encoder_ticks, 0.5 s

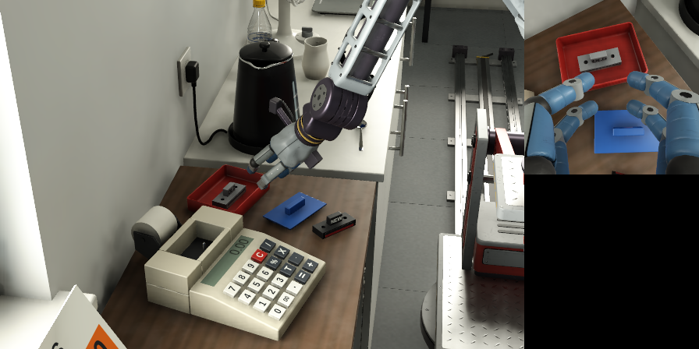R joints 69 31 123 87 -30 48, 384 -562 91, -33 -55 -77, -86 51 0, 35, tips 18 -26 146, 18 25 146, -18 26 146, -18 -25 146. Torso joints 344. Camera 1798 -296 943, -84 -17 -51, -18 98 -2
2833,2404,3449,3033,1703,2593,35,18,-26,146,18,25,146,-18,26,146,-18,-25,146,344

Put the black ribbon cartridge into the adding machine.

2698,2381,3539,3192,1595,2715,40,18,-28,147,18,28,146,-18,28,146,-18,-28,146,344
